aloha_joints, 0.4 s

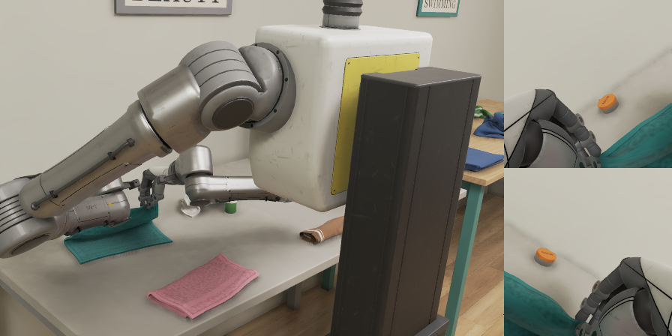R joints 29 20 -58 96 -16 -71 77, 646 -35 81, 30 6 -95, 95 -7 30, 0, tips 18 48 132, 24 64 136, 6 61 134, -11 58 132. L joints 36 43 -68 102 -6 -55 87, 662 148 81, 29 -9 -95, -95 6 -29, 0, tips 18 -46 133, 24 -61 135, 6 -62 135, -11 -56 131. Torso joints 826. Base. Camera -531 801 667, 66 -69 -31, -70 -71 7
[0.623, 0.758, -1.192, 1.774, -0.108, -0.960, 1.516, 0.00, 0.018, -0.046, 0.133, 0.024, -0.061, 0.135, 0.006, -0.062, 0.135, -0.011, -0.056, 0.131, 0.509, 0.350, -1.012, 1.679, -0.282, -1.240, 1.352, 0.00, 0.018, 0.048, 0.132, 0.024, 0.064, 0.136, 0.006, 0.061, 0.134, -0.011, 0.058, 0.132, 0.826, 0.000, 0.000, 0.000]

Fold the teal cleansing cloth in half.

[0.526, 0.747, -1.171, 1.776, -0.290, -0.934, 1.574, 0.00, 0.019, -0.062, 0.126, 0.022, -0.049, 0.130, 0.006, -0.055, 0.132, -0.011, -0.057, 0.131, 0.444, 0.350, -1.046, 1.682, -0.427, -1.203, 1.411, 0.00, 0.019, 0.061, 0.126, 0.023, 0.051, 0.131, 0.006, 0.058, 0.133, -0.011, 0.058, 0.132, 0.826, 0.000, 0.000, 0.000]
